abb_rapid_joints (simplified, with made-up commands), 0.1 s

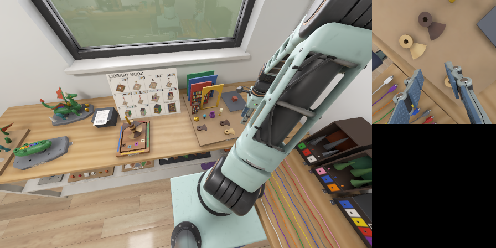R joints 46 26 8 114 -7 41 -97, 367 -280 915, -1 -1 -100, 89 -45 -1, 44. Torso joints 354. Base. Head -10 55. Camera -9 123 1479, 56 -10 -82, -17 -99 0
MoveAbsJ [45.8,25.7,8.0,114.0,-6.7,40.8,-97.1], v10, fine, tool0;
g_MoveTo 44.4;
Set_torso [353.8];
Set_base [0.0,0.0,0.0];
Set_head [-9.8,55.1];

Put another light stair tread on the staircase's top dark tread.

MoveAbsJ [50.7,31.6,7.2,108.1,-6.7,40.5,-102.9], v400, fine, tool0;
Set_base [-0.1,0.0,0.0];
